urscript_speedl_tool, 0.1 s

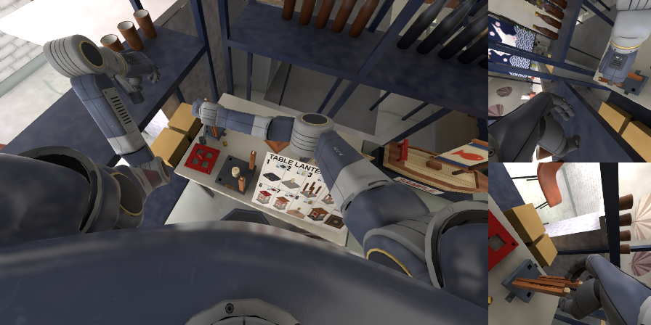R -162 599 486, 23 82 53, -92 0 39, 36, tips 15 22 124, 24 72 125, 6 72 125, -10 40 66, -21 39 60. L -329 403 459, -39 87 31, -61 1 -79, 36, tips 15 -21 124, 24 -72 125, 6 -72 125, -10 -40 66, -21 -39 59. Base. Head 8 67. Camera 806, 0 92 39, 100 0 0

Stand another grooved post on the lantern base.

speedl(in_tool([0.010, -0.002, 0.042, 0.00, 0.00, 0.00]), a=5) # right
rq_move(160) # right
set_thumb([0.000, 0.000, 0.000]) # right
set_index([0.000, 0.000, 0.000]) # right
set_middle([0.000, 0.000, 0.000]) # right
set_ring([0.000, 0.000, 0.000]) # right
set_little([0.000, 0.000, 0.000]) # right
speedl(in_tool([0.000, 0.000, 0.000, 0.00, 0.00, 0.00]), a=5) # left
rq_move(160) # left
set_thumb([0.000, 0.000, 0.000]) # left
set_index([0.000, 0.000, 0.000]) # left
set_middle([0.000, 0.000, 0.000]) # left
set_ring([0.000, 0.000, 0.000]) # left
set_little([0.000, 0.000, 0.000]) # left
set_base([0.000, 0.000, 0.00])
set_head([0.00, 0.00])
